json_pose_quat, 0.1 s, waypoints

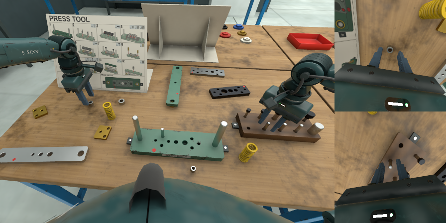R 394 -369 909, 0 0 -100, 82 57 0, 32. L 596 270 892, 0 0 -100, -98 18 0, 42. Base. Head -5 48. Camera 108 -7 1322, 67 -6 -74, -9 -100 0
{"right": {"position": [0.394, -0.369, 0.909], "rotation": [0.002, 0.463, 0.886, -0.001], "gripper": 0.032}, "left": {"position": [0.596, 0.270, 0.892], "rotation": [0.000, -0.642, 0.767, 0.001], "gripper": 0.042}, "base": [0.000, 0.000, 0.000], "head": [-0.087, 0.837]}

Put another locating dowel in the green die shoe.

{"right": {"rotation": [-0.001, 0.461, 0.888, 0.004], "gripper": 0.000}, "left": {"position": [0.596, 0.269, 0.893]}}
